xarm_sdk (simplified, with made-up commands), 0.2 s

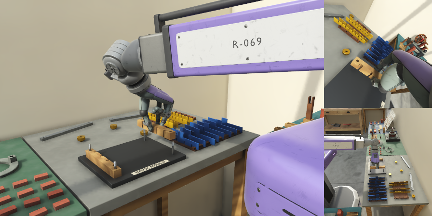R 582 72 75, 2 -1 -100, 16 -99 1, 16, tips 15 32 121, 23 62 123, 7 63 123, -7 28 64, -17 30 57. Base. Camera -74 434 337, 83 -49 -27, -51 -86 -1
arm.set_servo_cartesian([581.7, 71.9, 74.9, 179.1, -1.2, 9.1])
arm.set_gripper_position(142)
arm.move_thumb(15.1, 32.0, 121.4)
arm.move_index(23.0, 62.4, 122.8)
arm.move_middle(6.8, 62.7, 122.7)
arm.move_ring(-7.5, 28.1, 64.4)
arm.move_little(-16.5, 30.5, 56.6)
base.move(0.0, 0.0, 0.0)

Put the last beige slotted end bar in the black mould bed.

arm.set_servo_cartesian([578.5, 66.9, 71.0, 178.9, -1.0, 9.1])
arm.set_gripper_position(9)
arm.move_thumb(16.2, 43.7, 117.7)
arm.move_index(22.3, 56.9, 121.7)
arm.move_middle(6.3, 56.6, 120.5)
arm.move_ring(-7.7, 28.2, 62.7)
arm.move_little(-16.5, 30.7, 57.9)
